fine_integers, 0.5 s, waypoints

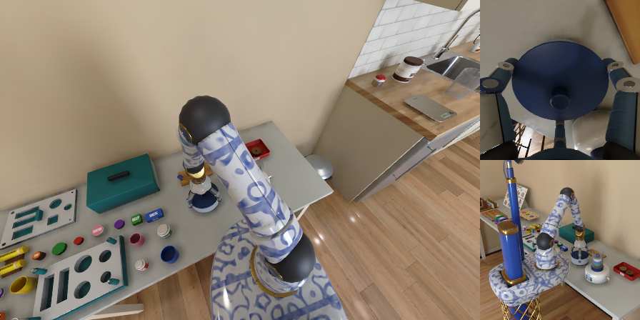R 427 178 56, 0 1 -100, 45 -89 -1, 133, tips 0 -75 147, 65 38 146, -64 37 147. Base. Head -17 53. Camera 11 130 829, 58 -17 -80, -29 -96 0
42653,17826,5603,-30493,-7229,-77,13319,0,-7485,14673,6475,3776,14638,-6399,3713,14652,0,0,0,-2918,9197

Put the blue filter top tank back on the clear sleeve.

42692,17734,8314,-30552,-7133,28,11523,0,-5767,14992,4155,2320,15008,-4037,2369,14964,19,-28,5,-2914,9197
